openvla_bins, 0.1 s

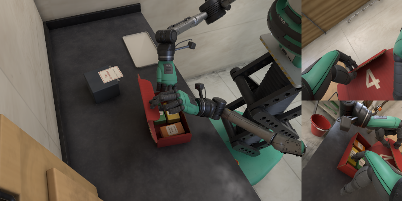R 67 -31 912, -11 64 76, 16 77 -62, 96, tips 15 -9 124, 24 102 125, 6 103 125, -10 40 66, -21 39 59. L 15 20 730, -95 31 9, 26 55 80, 7, tips 16 -37 124, 28 -59 126, 8 -60 127, -9 -40 57, -22 -40 53. Base. Camera 743, 0 -61 -79

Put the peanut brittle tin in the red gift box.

128 128 128 128 128 128 255 128 128 128 128 128 128 129 128 128 128 128 128 128 128 128 125 131 130 128 130 127 58 128 134 128 127 123 128 128 123 127 128 128 130 128 129 129 128 128 128
